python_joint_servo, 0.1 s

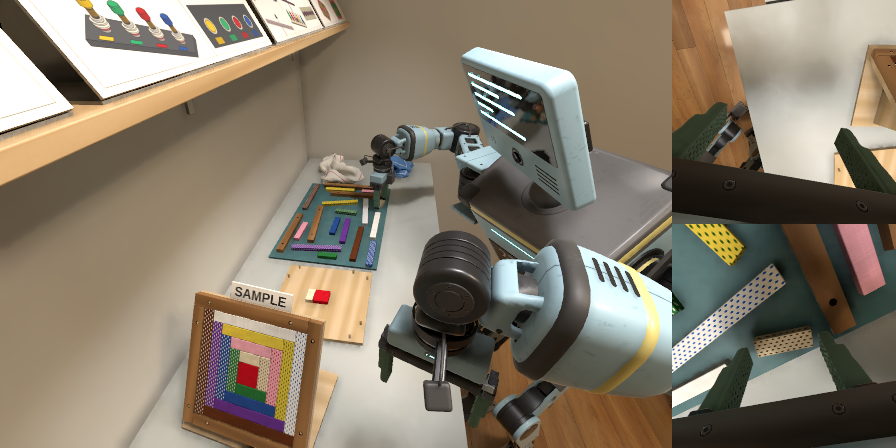R joints 120 128 -82 125 -85 91 48, 213 -578 38, 0 0 -100, -78 -63 0, 68. L joints 159 31 -106 77 -63 99 80, 580 210 226, 0 -1 -100, 60 -80 0, 110. Torso joints 261. Base. Camera 779 404 666, -30 -78 -55, -92 38 -3
right.servo_j([2.099, 2.233, -1.434, 2.180, -1.488, 1.585, 0.845])
right.gripper.move(0.068)
left.servo_j([2.776, 0.544, -1.847, 1.338, -1.097, 1.720, 1.405])
left.gripper.move(0.110)
torso.move(0.261)
base.move(0.000, 0.000, 0.000)

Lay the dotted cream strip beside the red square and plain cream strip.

right.servo_j([2.112, 2.236, -1.463, 2.186, -1.505, 1.570, 0.847])
left.servo_j([2.781, 0.543, -1.845, 1.335, -1.095, 1.726, 1.404])
torso.move(0.259)
